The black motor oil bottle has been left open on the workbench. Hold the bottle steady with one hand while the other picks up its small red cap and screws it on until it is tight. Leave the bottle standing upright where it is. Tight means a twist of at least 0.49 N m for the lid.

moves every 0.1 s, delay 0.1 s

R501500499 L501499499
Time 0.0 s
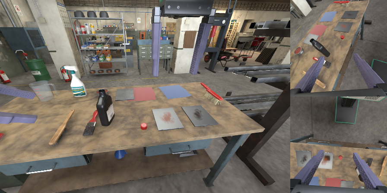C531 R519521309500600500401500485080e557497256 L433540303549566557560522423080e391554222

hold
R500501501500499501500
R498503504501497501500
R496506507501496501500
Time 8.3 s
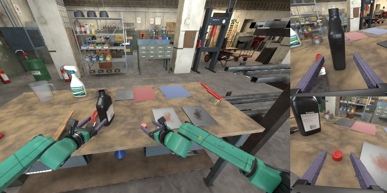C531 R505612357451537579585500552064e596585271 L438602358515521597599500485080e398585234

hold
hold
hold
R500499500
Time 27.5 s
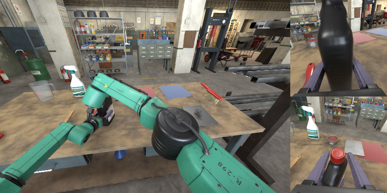C531 R442572382473538589596500529050e519548289 L442608383515520597599500485057e410586257

R500499497500483500500
R501499498500481500500
R500499498500481500500
R499499497500481501500
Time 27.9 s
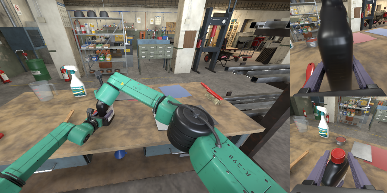C531 R441573382453538580586499551050e530550295 L442608383515520597599500485057e410586256

R499498497500481501500
R501498497500481501500
R501498498500481501500
R502498498501481501500
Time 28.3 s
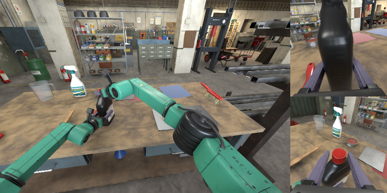C531 R441573382433539563568500573050e536557297 L442608383515520597599500485057e410586256

R501499497501484501500
R500499497501492501500
hold
R502499498
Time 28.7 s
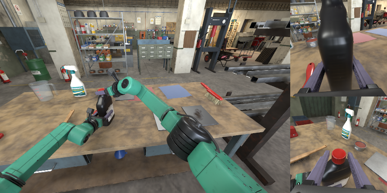C531 R440572381422538550554500584050e532562296 L442608383515520597599500485057e410586256

R502499498500500500460
R502499498500500500460
R502498498500500500460
hold
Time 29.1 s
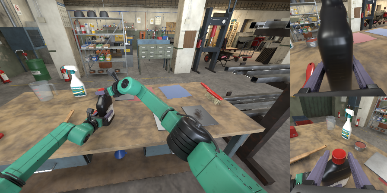C531 R440572381422538550554500584039e532562296 L442608383515520597599500485057e410586256

R501499498501500500490
R502499498501500500490
R502499498500503500490
R502499499500511500500
